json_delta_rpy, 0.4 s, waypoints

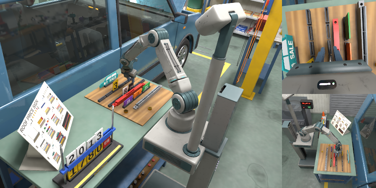R 575 -269 943, 0 -37 -93, -100 1 0, 29. Base. Camera -256 1067 1905, 40 -72 -56, -84 -53 9

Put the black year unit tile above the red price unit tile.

{"arm": {"position": {"x": -0.4, "y": 0.5, "z": -34.2}}}
